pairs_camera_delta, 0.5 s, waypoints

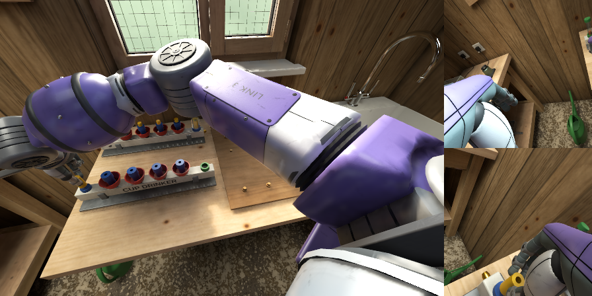R -408 87 443, 0 72 69, -69 -50 52, 12, tips 14 33 124, 24 60 125, 6 59 125, -10 43 56. L -477 170 16, 0 72 70, 69 50 -52, 96, tips 15 12 123, 21 -106 124, 4 -106 125, -13 -107 122. Base. Head -44 44. Camera 474, 0 -72 -70

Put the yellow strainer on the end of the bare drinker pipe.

R: position x=+0 y=+6 z=+6 grip=-12 thumb thumb_x=+0 thumb_y=+8 thumb_z=-3 index index_x=-1 index_y=-4 index_z=-1 middle middle_x=-1 middle_y=-4 middle_z=-1 ring ring_x=+0 ring_y=+0 ring_z=+0 | base forward=+0 left=+0 turn_left=+0.0
